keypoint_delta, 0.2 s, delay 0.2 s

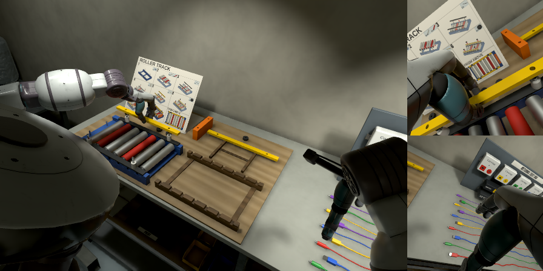R 342 475 376, 0 100 0, 72 0 70, 119, tips 21 -14 152, 30 130 154, 6 130 155. L -224 660 1021, 4 100 6, -52 7 -85, 17, tips 21 -39 152, 29 -76 154, 6 -77 154. Base. Camera 795, 3 59 81, 100 -6 0

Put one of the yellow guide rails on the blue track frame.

R500500500t500500500 L500506500508499512492501488t502486496i500510497m500504498 B500500500
